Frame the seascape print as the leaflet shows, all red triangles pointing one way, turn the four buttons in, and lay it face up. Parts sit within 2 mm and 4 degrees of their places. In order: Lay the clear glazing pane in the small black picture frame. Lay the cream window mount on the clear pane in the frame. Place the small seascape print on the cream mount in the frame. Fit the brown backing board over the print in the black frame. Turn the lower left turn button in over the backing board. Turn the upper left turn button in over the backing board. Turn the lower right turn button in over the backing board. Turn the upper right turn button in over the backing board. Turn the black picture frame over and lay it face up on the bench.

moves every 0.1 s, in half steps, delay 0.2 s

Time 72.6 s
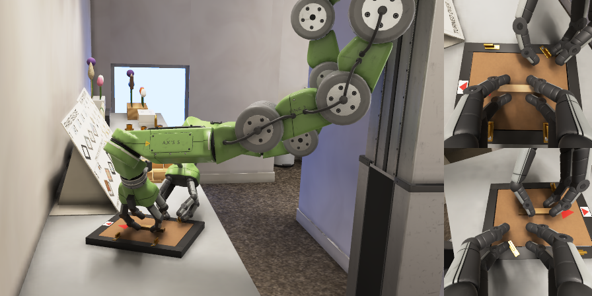C513 R473620560484575435403500524026t519479646i518521647m482521647r482476647e558571586 L458621547512587548597500475026t518521646i518479646m482481646r482522646e522549500

R467504501r500508499 Lm500491503r500497503
R472504502r500511499
R480504501r500515498 Lm500491503
R497496497r500518497 Lr500498503
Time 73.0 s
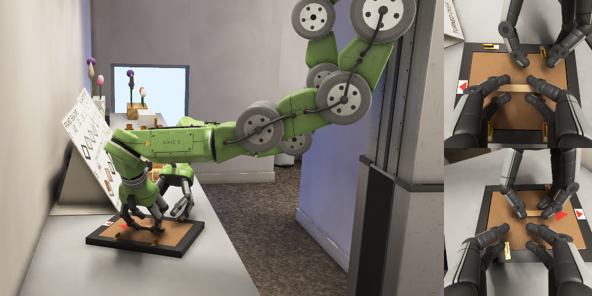C513 R469620560484574435403501524026t519479646i518521647m482521647r482468648e554571587 L458621546512587547597500475026t518521646i518479646m482480646r482521646e522549500

R515484495r500520496 Lm500491503
R497478519r500519495 Lm500490503
R456482557r500513496e453502515 Le504510498
R418494572r500506498
